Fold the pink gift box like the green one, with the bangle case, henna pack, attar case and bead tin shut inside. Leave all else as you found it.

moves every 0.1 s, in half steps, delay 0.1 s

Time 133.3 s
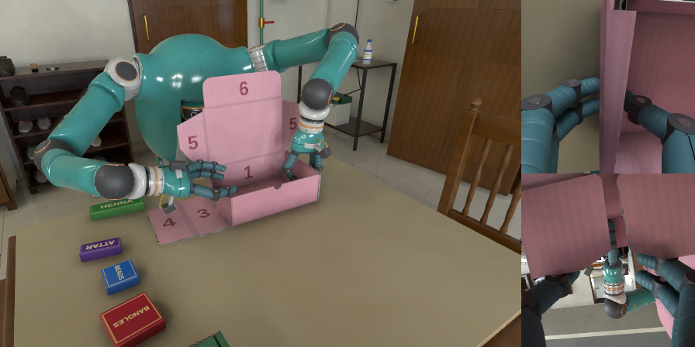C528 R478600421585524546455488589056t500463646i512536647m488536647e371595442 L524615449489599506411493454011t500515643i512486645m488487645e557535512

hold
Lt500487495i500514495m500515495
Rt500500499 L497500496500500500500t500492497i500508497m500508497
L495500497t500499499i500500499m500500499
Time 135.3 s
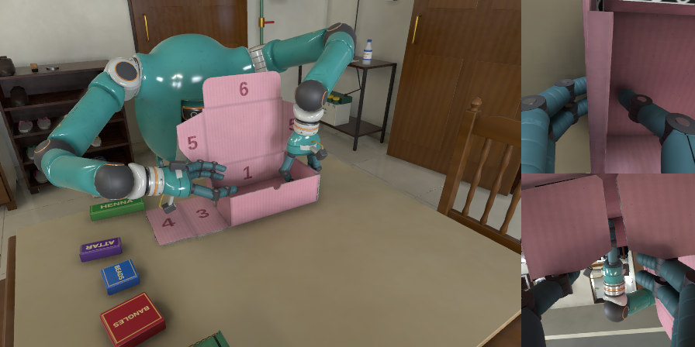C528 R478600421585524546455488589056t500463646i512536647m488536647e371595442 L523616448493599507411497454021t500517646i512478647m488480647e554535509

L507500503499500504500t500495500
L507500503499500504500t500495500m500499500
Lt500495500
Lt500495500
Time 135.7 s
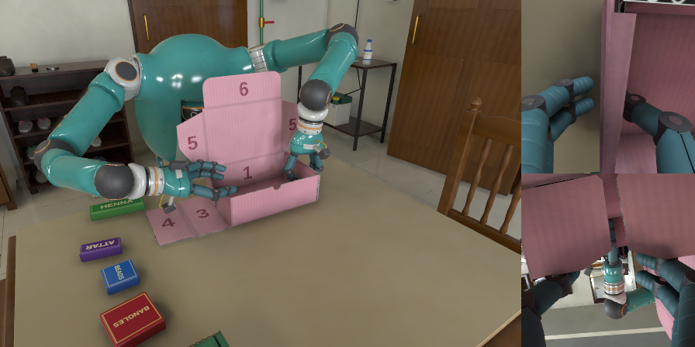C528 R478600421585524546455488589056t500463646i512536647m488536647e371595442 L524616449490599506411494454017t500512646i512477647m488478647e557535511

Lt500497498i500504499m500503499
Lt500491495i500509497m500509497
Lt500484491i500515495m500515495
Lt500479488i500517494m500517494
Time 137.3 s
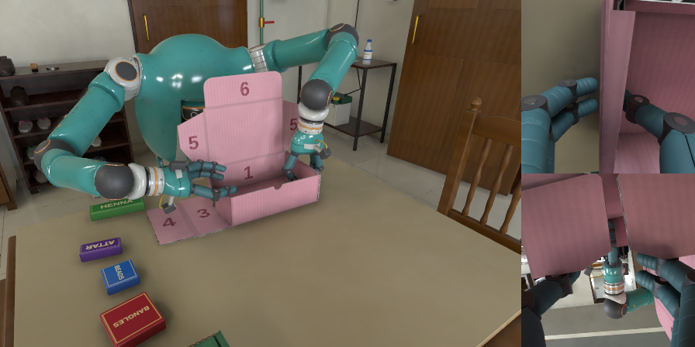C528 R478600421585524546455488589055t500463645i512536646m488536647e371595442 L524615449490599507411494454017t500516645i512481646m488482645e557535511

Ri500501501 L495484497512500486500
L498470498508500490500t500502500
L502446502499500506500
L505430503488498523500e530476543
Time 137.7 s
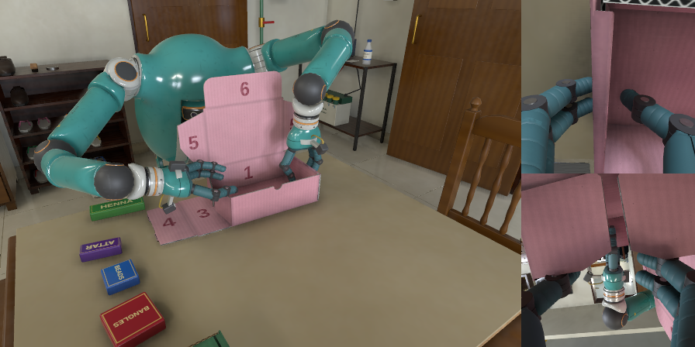C528 R478600421585524546455488589056t500463645i512537647m488536647e371595442 L524610449496599512411502454024t500521645i512480646m488480646e553533508

L507430503478498534500e548484564
L505440503473500543500e556500573
Ri500499500 L505454503472500546500
Rt500499500 L500466500472500548500
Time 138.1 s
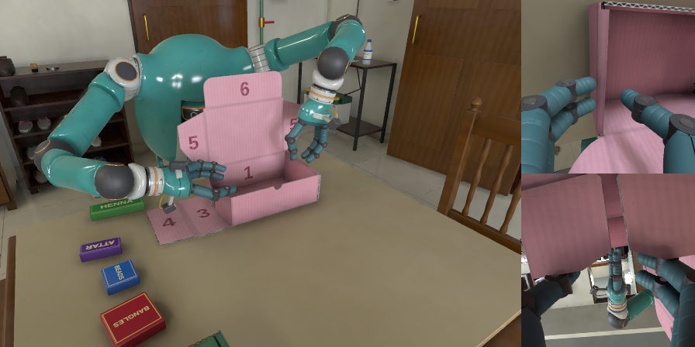C528 R478600421585524546455488589056t500463645i512537647m488536647e371595442 L524596449470595496415471456024t500521645i512480646m488480646e562530520

L489478494472500548500
L475488486472498548500
L458498481472498548500
L456508480475498543500
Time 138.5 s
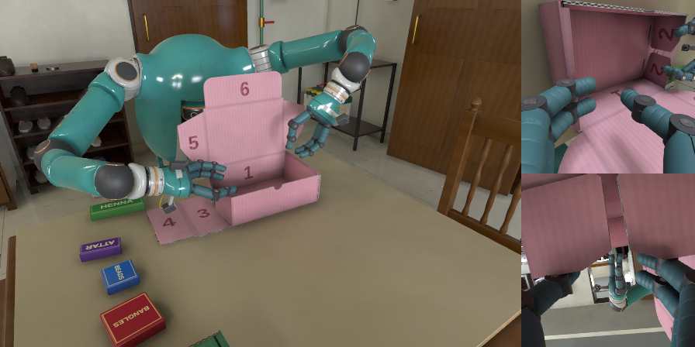C528 R478600421585524546455488589056t500463645i512536647m488536647e371595442 L520591447440576478432436465024t500521645i512480646m488480646e571538532

L464516482482498534500
L477522488489498520500
Ri500499499 L489522494496500509500
L496520499
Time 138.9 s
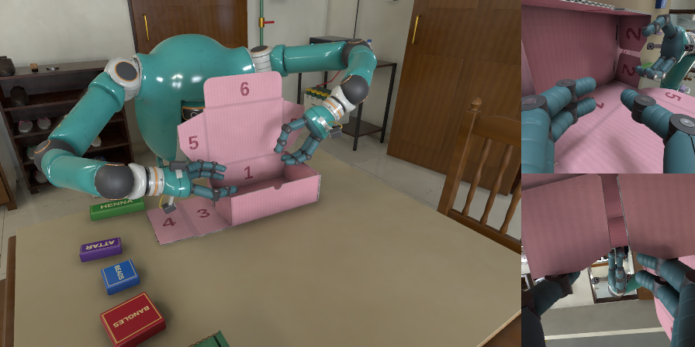C528 R478600421585524546455488589056t500463645i512536647m488536647e371595442 L512594444426559469447420472024t500521645i512480646m488480646e574548534

Rt500498501 L500520500
L500518500500500500500
L502520500m500498501
L502522500i500496501
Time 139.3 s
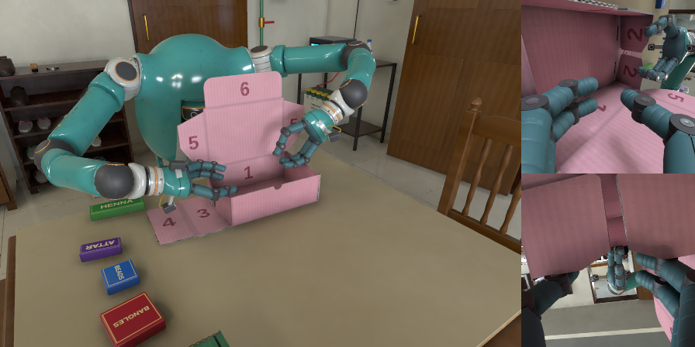C528 R478600421585524546455488589056t500462646i512535646m488536647e371595442 L512596443426559468447419473022t500521645i512483646m488482646e574550533

Rt500500499i500501501 Lm500496501
Li500494501m500495501
Li500493501m500494501
hold
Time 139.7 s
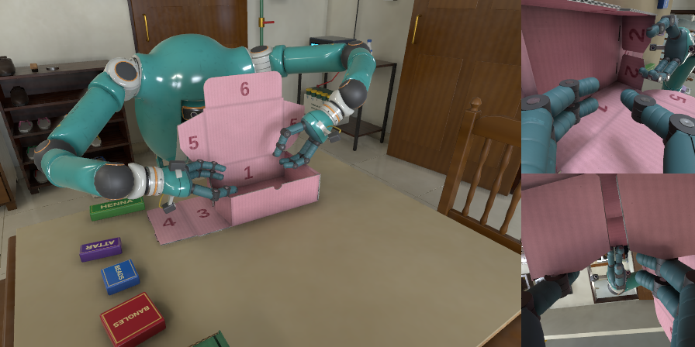C528 R478600421585524546455488589056t500462645i512536647m488536647e371595442 L512596443426560468447420473021t500521645i512483646m488483646e574549533

Rt500500501 Li500492501m500493501
Li500492501
Li500492501m500493501
Li500492501
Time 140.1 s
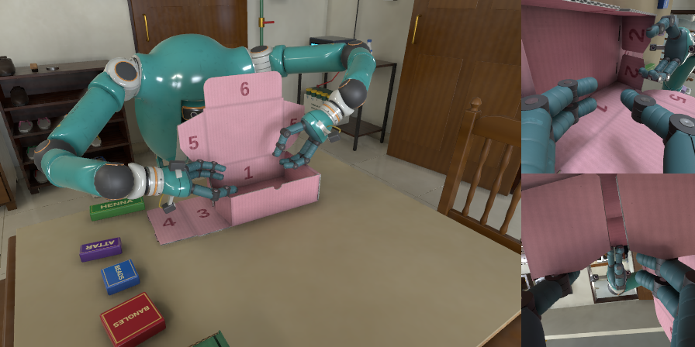C528 R478600421585524546455488589056t500463646i512536647m488536647e371595442 L512596443426560468447420473023t500521645i512481646m488481646e574549533

Li500492501
R500496500t500504499i500498499m500498500 L502516502i500492501m500494501e502504502
R498476500500500502500t500512498i500491499m500491499 L504512501i500492501m500494501
R493462497494496499500t500520495i500485497m500485497 L504508501m500494501
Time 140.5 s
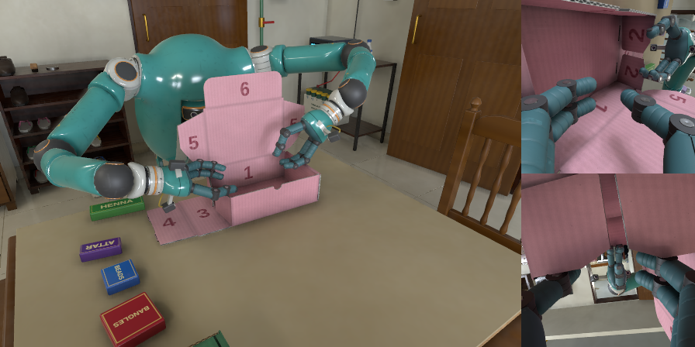C528 R477599421585524546456488589053t500465646i512535646m488535647e371595442 L512596443426560469447420473024t500521645i512480647m488480647e574549533

R486466492479488494500t500499500i500500501m500500501
R477480488466480492500i500505501m500505501
R471492485455474490500
R480498489468482494500 Lm500498500
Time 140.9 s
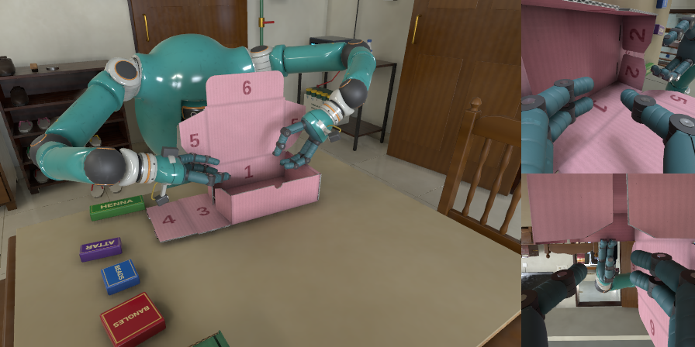C528 R473593420581530550446506584045t500469645i512531647m488531647e372591440 L512596443426559469447420473027t500521645i512478647m488477647e574548533

R493500495487494498500
Li500496500m500499500
L502500500500500500500
Lm500499500
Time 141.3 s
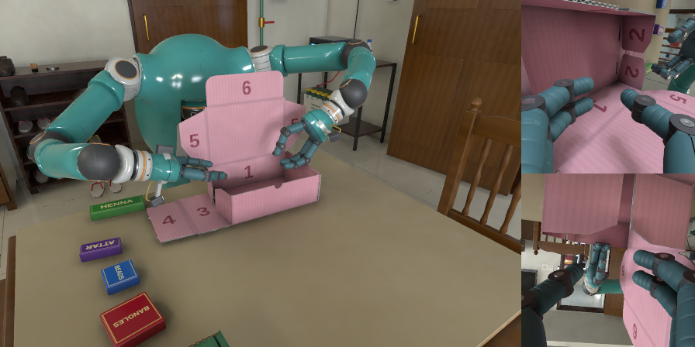C528 R472593419579533551442516580049t500466645i512533647m488533647e372589440 L512596443426559469447420473026t500521645i512478647m488477647e574549533

L500502500i500497501m500501500
Li500501500m500502499
Li500502500
Li500502500m500502500
R498502498498498498500 L502506500i500502500
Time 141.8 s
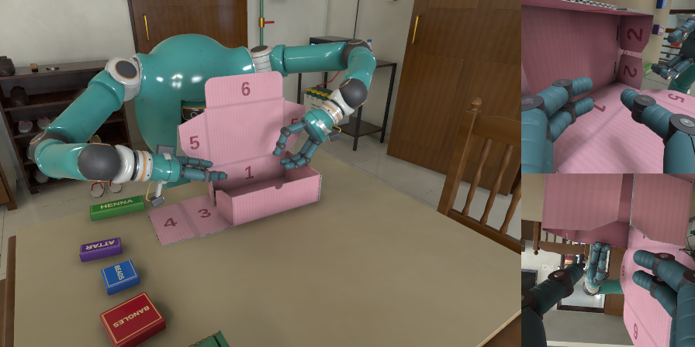C528 R472593419579533551442516580049t500466645i512533647m488533647e372589440 L512596443426559469447420473026t500521645i512477647m488478646e574548533

R495502497493494497500 L502510500500502502500
R486500492479488496500 L502510500501502504500
R476500488462478491500 L502510500i500499500
R467498484451472488500
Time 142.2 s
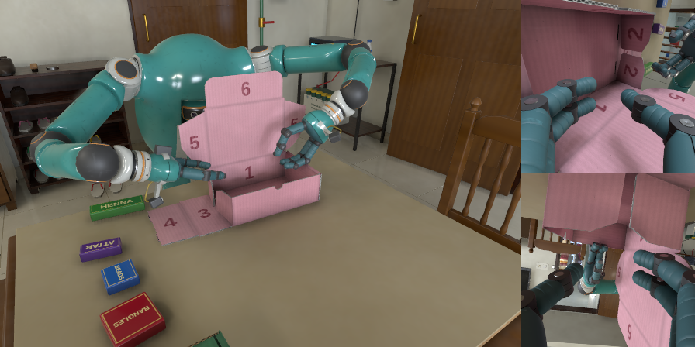C528 R470593418578536552439523576049t500466645i512533647m488533647e373588439 L512596444425559469448419473023t500521645i512481647m488481647e574549533

R465498484449472489500 L500510500m500498500
R467498484447472489500 Li500497500
R467498486447470489500 Li500496500
R465498484449470489500 Li500496501m500497500
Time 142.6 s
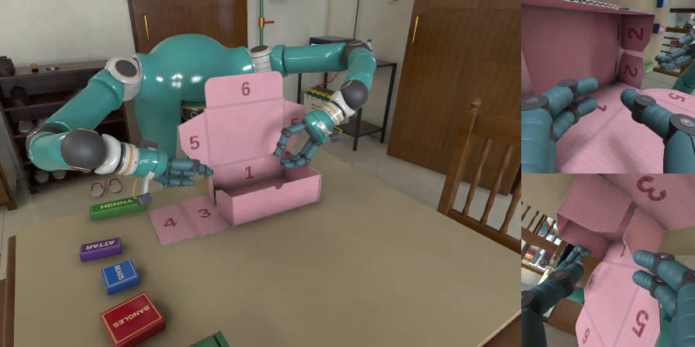C528 R463593415571549551429552548049t500466645i512533647m488533647e372584438 L513596444425559469447419473022t500521645i512482646m488481646e574549533

R465498486449470489500 Li500495501
R465498486447470487500 Li500495501m500496500
R467498486449472487500 L502510502i500495501m500496501
R465502484450472491500 L505510503i500495501
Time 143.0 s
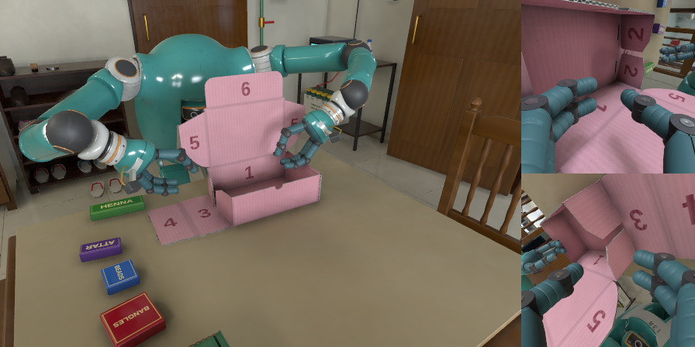C528 R455593412565562544429570508049t500466645i512533647m488533647e369581438 L512596443425559469447419473023t500521645i512481646m488481646e574549533

R463506484451474497500 L507510503i500494501m500495501
R460522483457478510500 L507510503
R455540478465486529500 L507510503
R460556479475494531500
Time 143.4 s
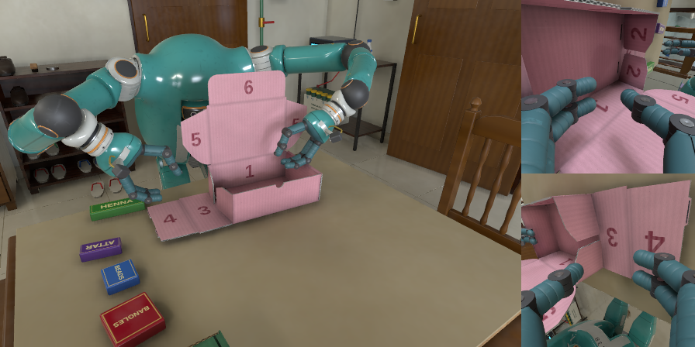C528 R446595408559574532432567469049t500466645i512533647m488533647e363578440 L513596444425559469447419473024t500521645i512480647m488480646e574549533

R473564485489498518500 Lm500496501
R484552491497500507500 Li500495500
R495524495
hold
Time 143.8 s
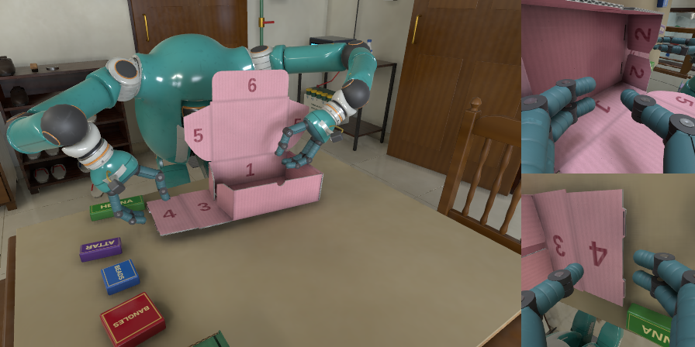C528 R439607405546585524424552460049t500466645i512533647m488533647e361578441 L513596444425559469447419473025t500521645i512480647m488479647e574549534

hold
hold
R502504500
R507518503506500489500
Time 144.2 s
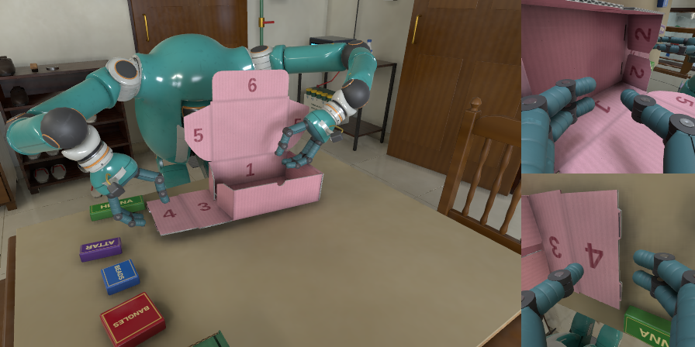C528 R439608405546586524424552461049t500466645i512533647m488533647e361578441 L513596444425559469447419473025t500521645i512480646m488479647e574549534

R511532506512500477500
R520522509515500471500 Lm500498500
R526502511515500471500
R522492510515500473500 Li500494501
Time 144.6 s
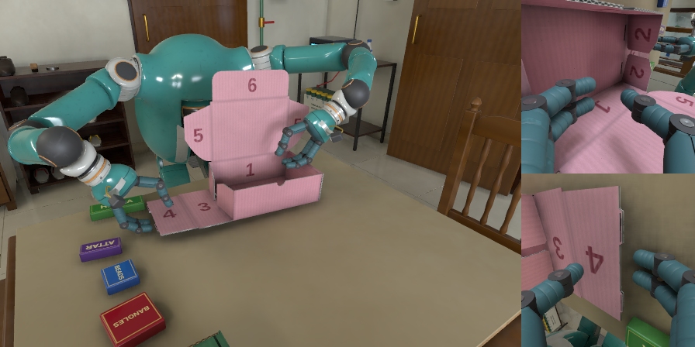C528 R442612406557577529432564465049t500466645i512533647m488533647e359584443 L513596444425559469447419473025t500521645i512480646m488479647e574549534

R511490506513500473500 Lm500498500
R504492501512500476500
R500494498511500480500 L502508500
R500494498510500486500 L500498498500500502500
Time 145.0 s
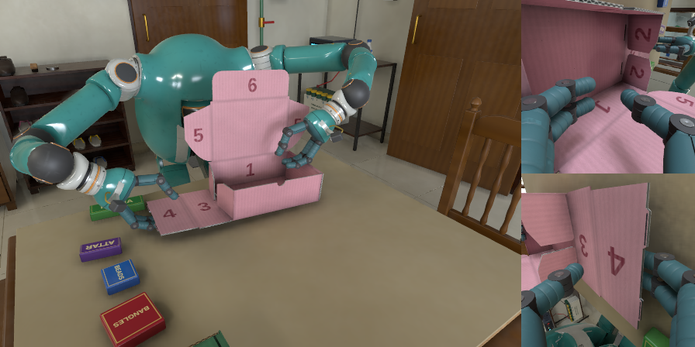C528 R445609408571561536446580472049t500466645i512533647m488533647e359589445 L513596444425559469447419473025t500521645i512479647m488479647e574549534

R500496498506500491500 L493488495502500498500
R500498498503500493500 L483490487509500482500m500500499
R498498500503500493500 L476502478518500464500i500502500m500502500
R496498501503500493500 L472516470522498453500i500504499
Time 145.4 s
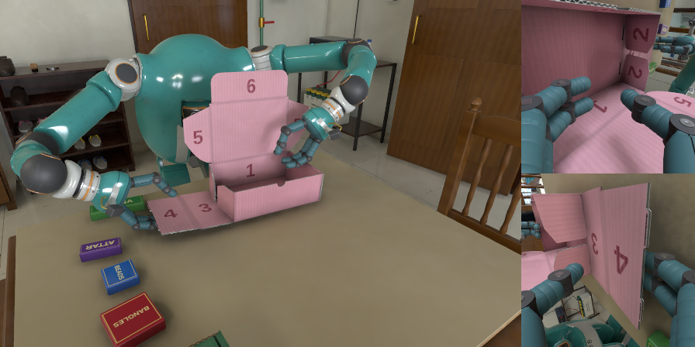C528 R445608407576553539453585476049t500466645i512533647m488533647e360591445 L512595443429564471443423471028t500521645i512475647m488478647e573546531

R496500499503498495500 L472528468525498449500i500504499e432440417
R498500498503500495500 L474548470525498449500e421450413
R500498498503500493500 L475566476524498451500i500502500
R498498498503500493500 L481572485518498462500
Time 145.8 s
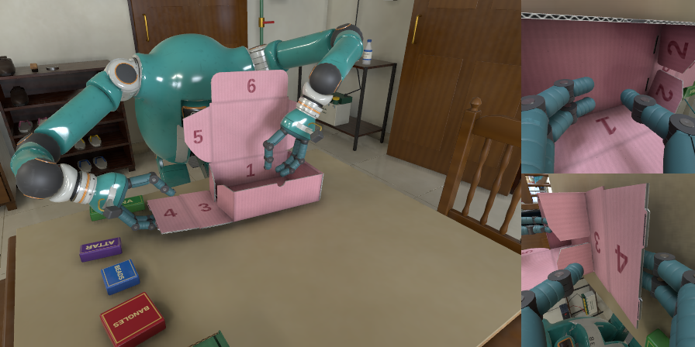C528 R445608407578549540457587478049t500466645i512533647m488533647e360592446 L507602437457589485421455459025t500521645i512478646m488479647e559535514

R498494500505500493500 L490566492512500476500
R500482500508500486500 L497554496506500489500
R502468502512500477500 L498542498
R507456503515500471500 L500524500
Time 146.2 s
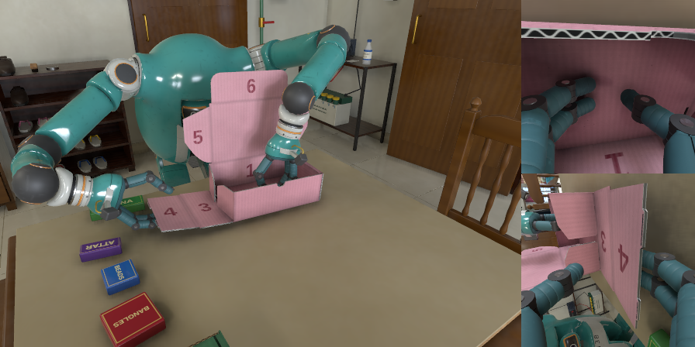C528 R444606407581541542463591481050t500466645i512533647m488533647e360594446 L505615435476597494414476455024t500521645i512480646m488480647e549536503

R513450506517500469500 L498520500i500497502
R524448510515500471500i500499500 Lm500497501
R535446516512500477500m500499500 Li500495503m500497502
R544450520509500482500 Li500494503m500496502
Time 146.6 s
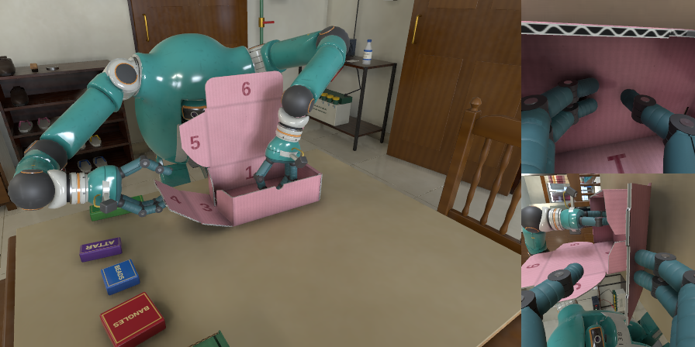C528 R447595409587518545484598492050t500466645i512534647m488534647e362598447 L506616435477597493414476455022t500521645i512483645m488482645e549536503

R551454525509500482500 Li500493503
R556464529511500482500i500499500m500499500 Li500493504m500495503
R560476530511500482500 Li500492504
R556494527509500482500i500499500 Li500492504m500495503
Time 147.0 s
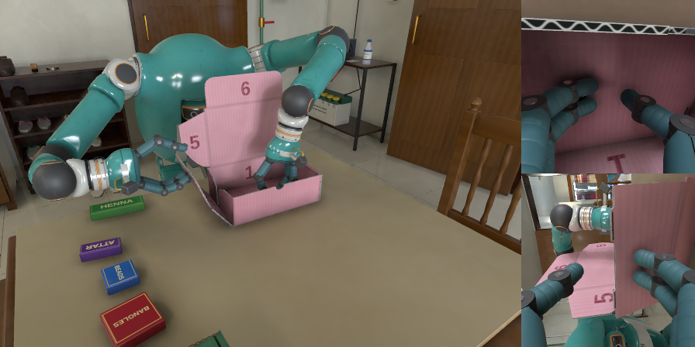C528 R457584414589504546497600498050t500466645i512533647m488533647e366602448 L505616435477597493414477455022t500521645i512482645m488481645e549536503

R546512520508500486500 Li500491504
R531532513 Lm500494502
R519546507498500502500m500501500 Li500490504
R513550504494500511500i500501500 Lm500494502
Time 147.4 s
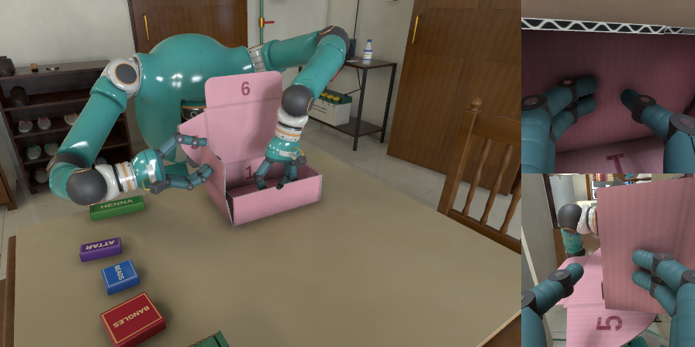C528 R467585419589493546506600503048t500466645i512532646m488532646e372608450 L505616435477597493414476455023t500521645i512482646m488481646e549536503

R511544502490500522500 Li500490504
R511534502485500531500 Li500489504
R513524502480500536500i500502500
R513516504480498538500i500501500
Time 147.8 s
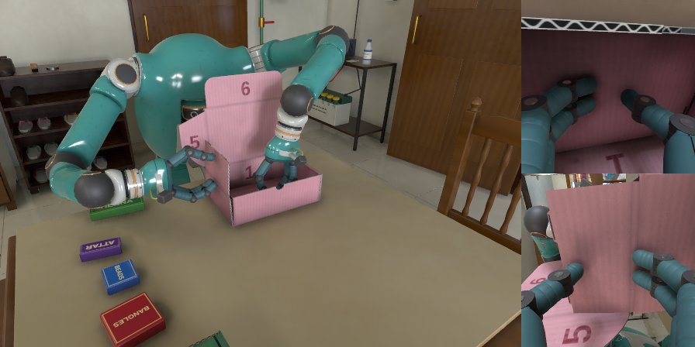C528 R469595421588509546492600496049t500466645i512532646m488533646e371606449 L505616435477597493414476455023t500521645i512481646m488480646e549536503

R513510504481498540500 Li500488504
R513506504481496540500 Lm500494503
R515504503481496540500 Li500488505
R514506501481496542500
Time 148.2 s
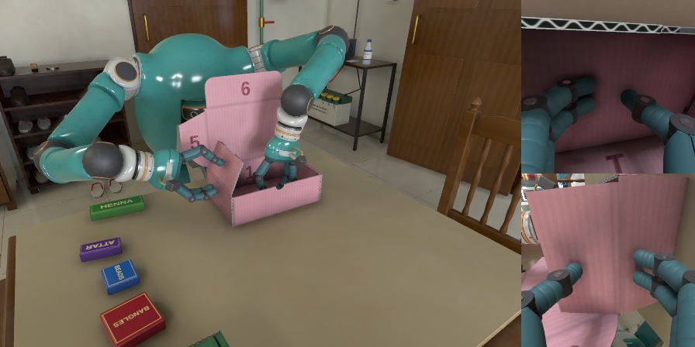C528 R472597422580540544465592482051t500465645i512533646m488533646e371595443 L505616435477597493414476455024t500521645i512481646m488480646e548536503

R514506501483498542500 Li500488504
R513506502483498540500
R513506502483496540500 Li500487504
R513508502483496542500t500503500
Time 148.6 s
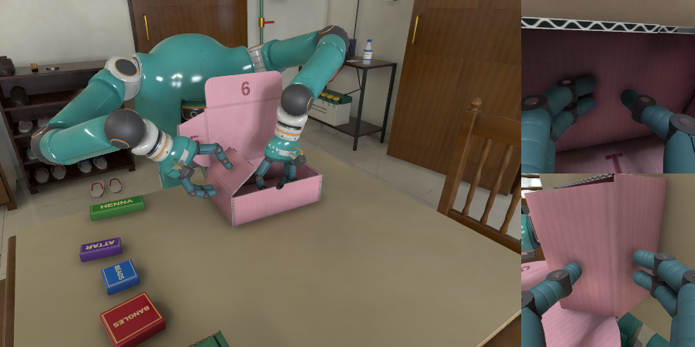C528 R474598423563567539440574469051t500464645i512533646m488533646e377584437 L505616435477597493414476455024t500521645i512480647m488479647e548536503

R515510503483498542500 Lm500494501
R515510503483498542500
R513510502483498542500
R513514502483498542500 Li500486503m500495501
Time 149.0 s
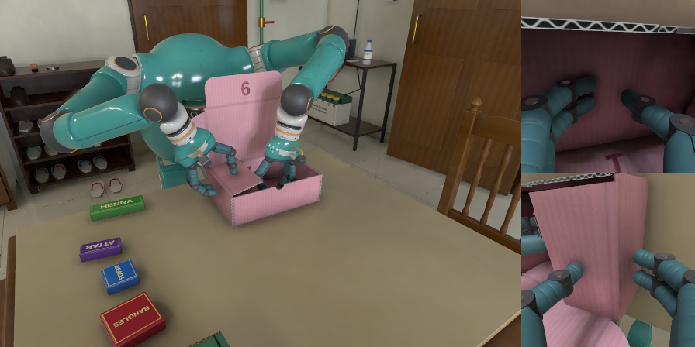C528 R476600424539587531423549460050t500466645i512533646m488533646e388574433 L505616435477597493414476455024t500521645i512480647m488479647e548536503

R513518502485498541500t500501501
R511518502485500539500t500500501e565460498
R511518502484500537500e557454502
R506512499490500524500t500499500e539468503 Li500486504
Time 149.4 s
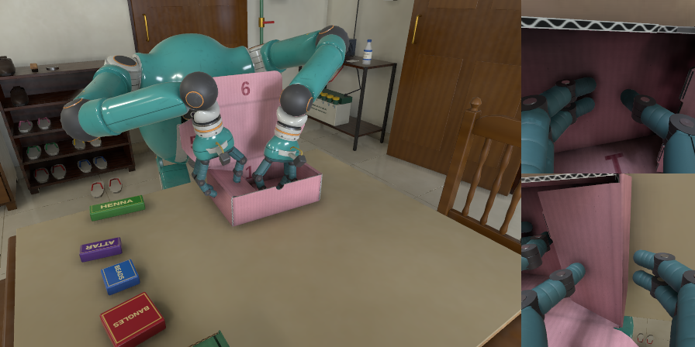C528 R477603424511597520413519455048t500468646i512533646m488533646e402566432 L505616435477597493414476455025t500521645i512480646m488479647e548536503

Re514488501
Rt500498500
R500506498500500500500
Lm500496501
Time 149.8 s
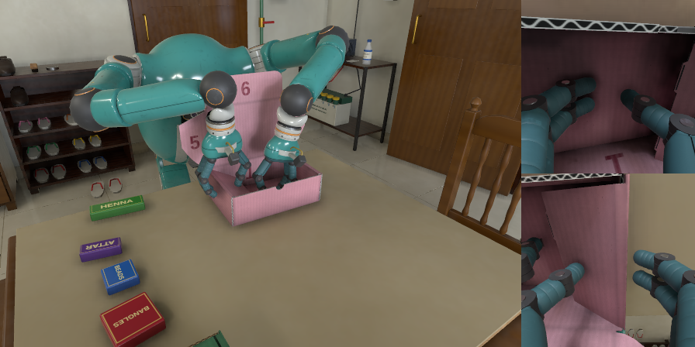C528 R478605425500599516411507454049t500467646i512533646m488533646e406562432 L505616435477597493414476455025t500521645i512480646m488479647e548536503

R502506498i500496500m500496500 Li500485504
R502518498498498502500t500501500i500495500m500495500e502496500
R500532500497498507500e500490500
R498538498497500505500i500495500m500495500 Lm500497502
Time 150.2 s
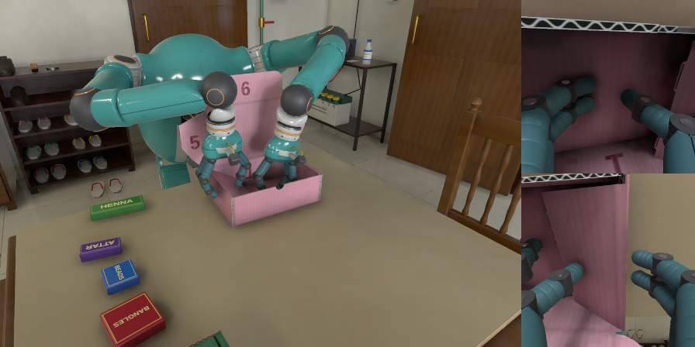C528 R478606424499599514411506454047t500466646i512530646m488530646e407561432 L505616435477597493414476455025t500521645i512480646m488479646e548536503

R495536497498500498500i500500501m500499500
R495532495497500496500t500506499i500497499m500497499
R497526496499500494500 Li500485505
R500518498t500507499i500496499m500497499
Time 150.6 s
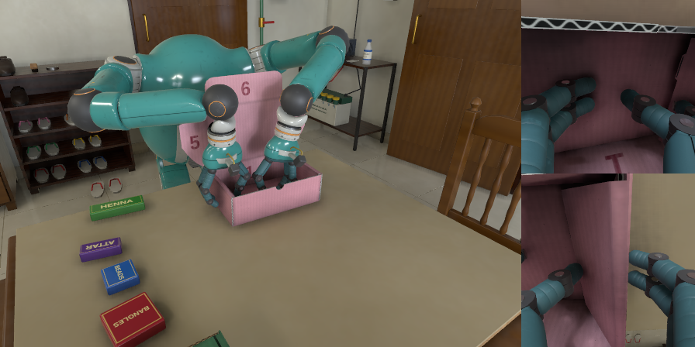C528 R477612424498599512412504454043t500467645i512527647m488527646e405562432 L505616435477597493414476455025t500521645i512480646m488479647e549536503

R502512498501500496500m500497500 Lm500498501
Rt500504500i500497500 Li500484504
Rt500504500i500497500m500497500
Rt500505500i500497500m500497500
